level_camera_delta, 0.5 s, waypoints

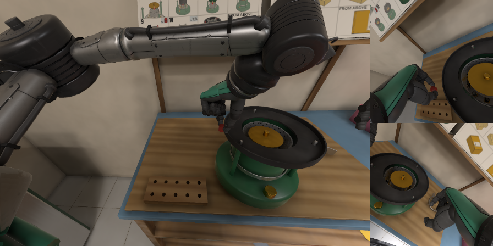R 369 185 194, 0 100 0, -4 0 100, 21, tips 15 22 124, 15 72 126, 6 43 74, -10 40 66, -21 39 59. L 87 210 267, 0 100 0, 35 0 -94, 4, tips 16 -32 124, 17 -57 126, 6 -45 63, -10 -43 56, -22 -41 51. Base. Head 17 29. Camera 464, -3 60 80, 100 5 0

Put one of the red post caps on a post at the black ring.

R500501500500500500499t500500500i500500499m500499500r499500500l500500500 L545510471500487500496t502490498i501509497m500500500r500500500l501500500 B500500500
